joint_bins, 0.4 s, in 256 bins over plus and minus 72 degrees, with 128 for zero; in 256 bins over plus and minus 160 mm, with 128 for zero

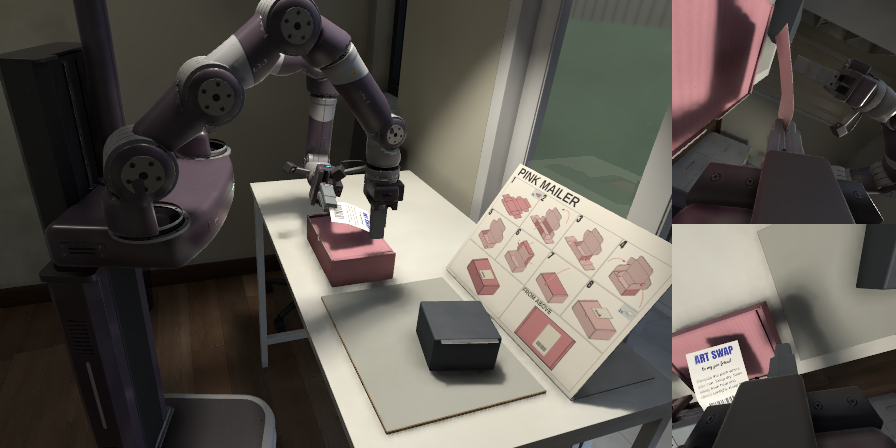R joints -23 47 -7 100 -1 40 15, 470 -15 964, 0 -1 -100, 16 -99 1, 0. L joints 23 50 27 108 -103 -83 97, 370 85 976, 16 -98 -10, 22 -7 97, 4. Torso joints 746. Base. Camera 349 -887 1433, 3 89 -46, 100 -2 4

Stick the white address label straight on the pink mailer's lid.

128 128 128 128 128 128 128 0 128 128 128 128 128 128 128 1 128 131 140 141
